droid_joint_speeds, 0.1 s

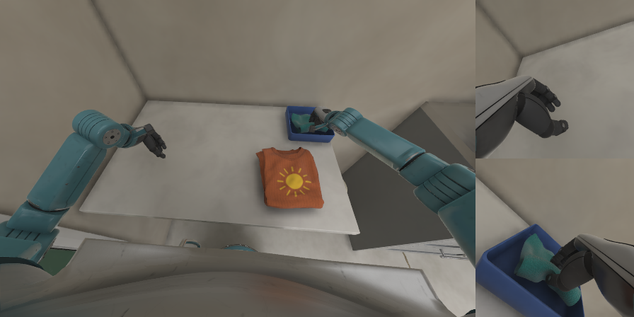R joints 59 38 -66 69 27 -36 49, 670 -286 893, 27 0 -96, 96 0 27, 7, tips 11 35 124, 21 56 125, 5 59 125. L joints 14 43 -8 122 35 -89 58, 440 304 943, -5 -31 -95, -89 -42 18, 30, tips 15 -24 124, 21 -69 125, 4 -69 125. Torso joints 357. Base. Head 5 56. Camera 122 6 1401, 56 4 -83, 8 -100 0

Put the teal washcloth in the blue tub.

[0.03, -0.01, -0.03, -0.02, 0.10, -0.06, -0.08, 1.00, 0.000, 0.000, 0.000, 0.000, 0.000, 0.000, 0.000, 0.000, 0.000, 0.00, 0.00, 0.00, 0.00, 0.00, 0.00, 0.00, 0.69, 0.000, 0.000, 0.000, 0.000, 0.000, 0.000, 0.000, 0.000, 0.000, 0.000, 0.000, 0.000, 0.00, 0.00, 0.00]
